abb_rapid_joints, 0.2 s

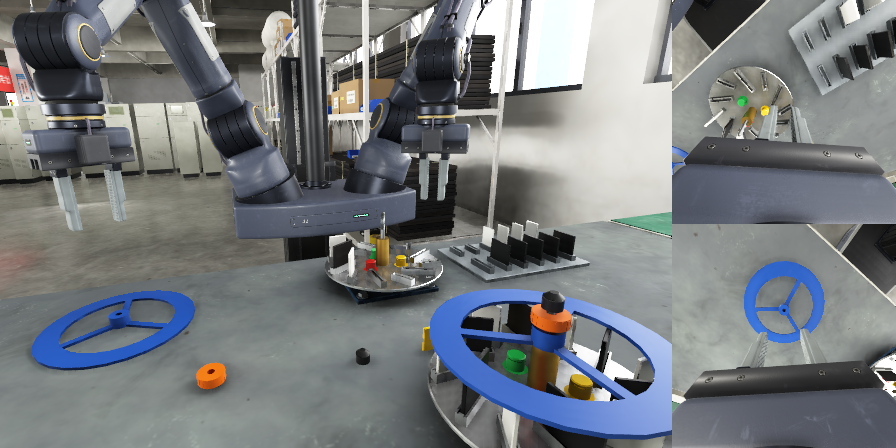R joints 19 17 -7 100 -19 56 -53, 401 -416 172, 0 0 -100, -61 80 0, 46. L joints -2 26 20 114 -34 54 5, 389 123 159, 0 0 -100, 63 78 0, 19. Torso joints 526. Base. Camera 975 -228 296, -92 26 -28, 28 96 -3
T_ROB_R: MoveAbsJ [19.2,16.6,-7.3,99.9,-19.5,56.2,-53.5], vmax, fine, tool0;
T_ROB_R: g_MoveTo 46.4;
T_ROB_L: MoveAbsJ [-2.2,25.6,19.8,114.4,-34.1,54.1,5.2], vmax, fine, tool0;
T_ROB_L: g_MoveTo 18.8;
Set_torso [526.2];
Set_base [0.0,0.0,0.0];

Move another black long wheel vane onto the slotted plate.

T_ROB_R: MoveAbsJ [19.2,16.6,-7.3,99.9,-19.5,56.1,-53.4], vmax, fine, tool0;
T_ROB_L: MoveAbsJ [4.1,22.0,13.5,112.8,-31.4,53.3,10.9], vmax, fine, tool0;
Set_base [-0.1,0.0,0.0];
